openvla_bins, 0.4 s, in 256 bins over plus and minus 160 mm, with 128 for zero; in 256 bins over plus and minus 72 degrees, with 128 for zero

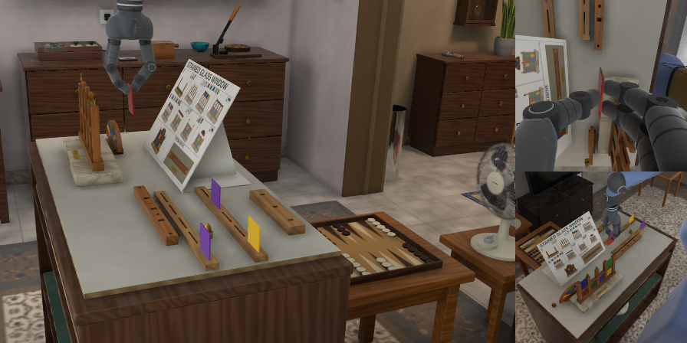R -312 -212 1537, -6 95 32, -93 6 -37, 0, tips 0 -11 176, 15 10 178, -15 10 178. Base. Camera 610, 4 -94 -34

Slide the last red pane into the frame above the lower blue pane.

77 89 168 128 128 128 0 128 128 128 128 128 128 128 128 128 128 128 128
